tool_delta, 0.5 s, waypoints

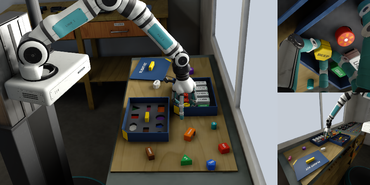R 159 860 1286, 12 99 0, 99 -11 -6, 29, tips 0 -24 146, 89 -29 145, 13 17 146, -13 18 146, -89 -29 146. Base. Camera 1708, -4 52 86, 100 8 0

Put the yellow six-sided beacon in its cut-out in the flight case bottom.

R500500500500500500501t500499500i500500500m501500500r499500500l499500500 B500500500
